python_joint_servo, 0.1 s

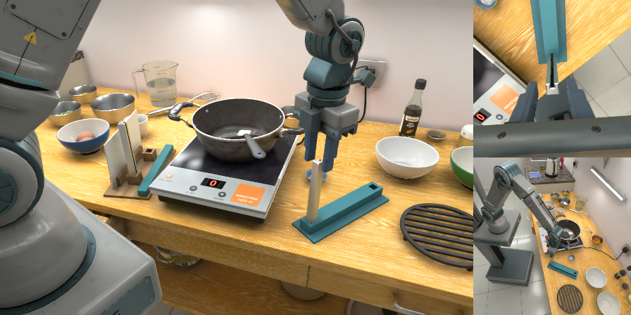R joints 22 32 -1 106 1 43 -6, 513 -192 184, -1 0 -100, -30 -95 0, 36. Torso joints 549. Base. Camera -6 -428 552, 64 54 -55, 63 -77 -3
arm.servo_j([0.381, 0.555, -0.023, 1.855, 0.012, 0.744, -0.104])
arm.gripper.move(0.036)
torso.move(0.549)
base.move(0.000, 0.000, 0.000)

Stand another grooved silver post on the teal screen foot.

arm.servo_j([0.366, 0.471, -0.013, 1.859, 0.001, 0.821, -0.121])
